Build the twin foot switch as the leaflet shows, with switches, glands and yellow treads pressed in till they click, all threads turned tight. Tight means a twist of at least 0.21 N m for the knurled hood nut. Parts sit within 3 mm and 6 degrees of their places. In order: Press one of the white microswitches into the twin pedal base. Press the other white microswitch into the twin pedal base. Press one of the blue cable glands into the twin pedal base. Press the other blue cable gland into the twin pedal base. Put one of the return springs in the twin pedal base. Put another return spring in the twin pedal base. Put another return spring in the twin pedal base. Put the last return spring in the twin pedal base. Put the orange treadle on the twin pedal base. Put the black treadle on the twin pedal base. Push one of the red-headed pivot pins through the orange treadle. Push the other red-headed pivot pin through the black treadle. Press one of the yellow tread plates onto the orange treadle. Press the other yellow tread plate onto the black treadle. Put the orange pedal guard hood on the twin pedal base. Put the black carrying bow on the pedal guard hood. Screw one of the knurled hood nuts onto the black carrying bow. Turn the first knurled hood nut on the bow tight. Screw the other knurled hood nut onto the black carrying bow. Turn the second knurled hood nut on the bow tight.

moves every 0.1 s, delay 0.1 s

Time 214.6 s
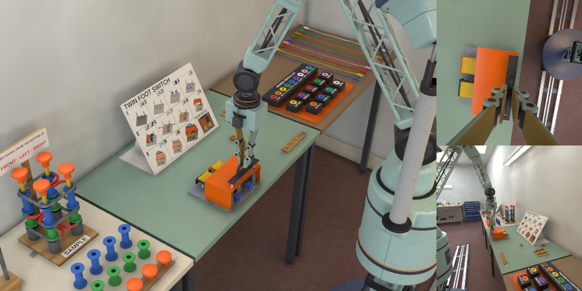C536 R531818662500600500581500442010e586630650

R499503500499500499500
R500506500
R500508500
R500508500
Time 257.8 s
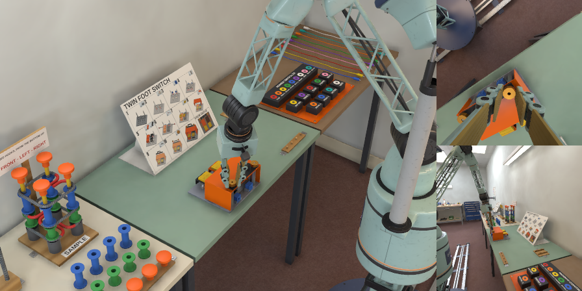C536 R521828647495598520402500478028e573637631

hold
hold
R500502500500508500500
R500502500500516500500
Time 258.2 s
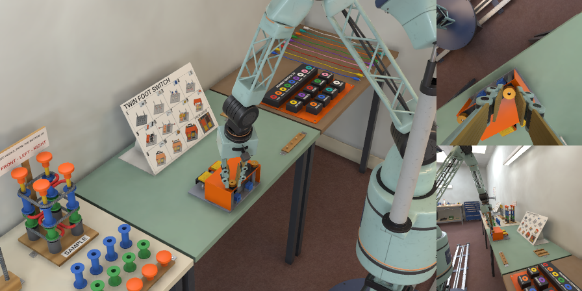C536 R521828647496598520402500479028e573637631

R500502500500519500500
R500502500500518501500
R500502500500518501500
R500502500500519501500
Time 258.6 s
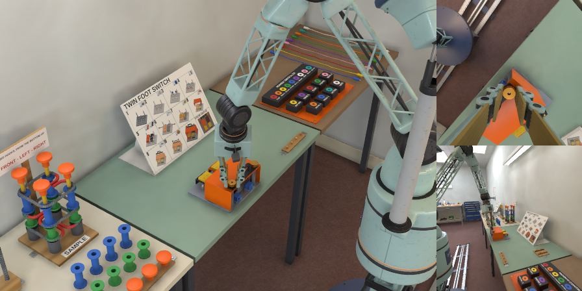C536 R521828647502598520400500507028e571639631

R500502500500519501500
R500502500500519501500
R500502500501519501500
R500502500500519501500
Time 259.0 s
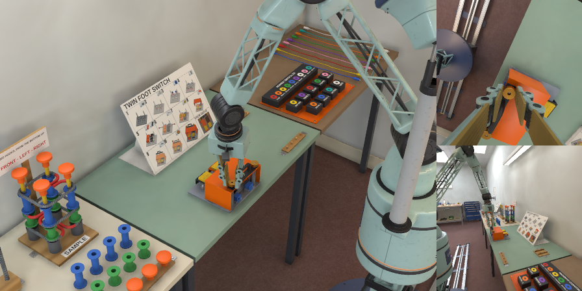C536 R520828647508598519407501537028e568641631

R500502500500518501500
R500502500500517500510
R500502500501511500503
R500502500500505501500
